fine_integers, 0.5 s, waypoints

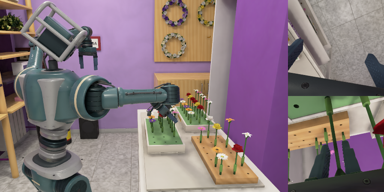R 555 -338 170, 41 -58 -70, 81 58 -1, 22. L 373 164 465, 0 0 -100, 0 100 0, 110. Base. Camera -521 -837 639, 80 54 -26, 55 -83 0
55493,-33786,17039,10908,21376,-4664,2244,37287,16427,46466,-4,31408,-8,11000,0,0,0

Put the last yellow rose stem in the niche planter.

52292,-30284,23449,10912,21384,-4651,2243,37352,16406,46456,-7,31415,-1,11000,20,14,0
